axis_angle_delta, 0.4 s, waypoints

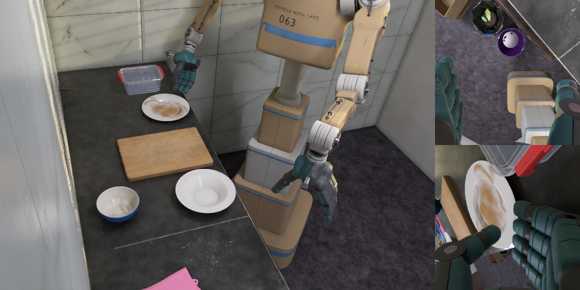R 86 -543 888, 71 6 -71, -71 -3 -71, 18, tips 0 -25 179, 43 19 183, 14 19 183, -14 19 183, -43 19 183. L 652 242 1019, 0 0 -100, 0 -100 0, 156, tips 0 97 180, 43 -93 183, 14 -93 183, -14 -93 183, -43 -93 183. Camera 1666 303 2018, -72 -27 -64, -42 91 8

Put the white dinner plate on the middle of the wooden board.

right position: -0.2 0.0 -0.5; rotation: -0.87 0.00 -0.49 1.8; gripper: 2.0; thumb: 0.0 0.0 0.1; index: 0.0 0.2 0.0; middle: 0.0 0.2 0.0; ring: 0.0 0.2 0.0; little: 0.0 0.2 0.0
left position: 0.1 -0.1 0.0; rotation: 0.34 -0.91 -0.22 0.1
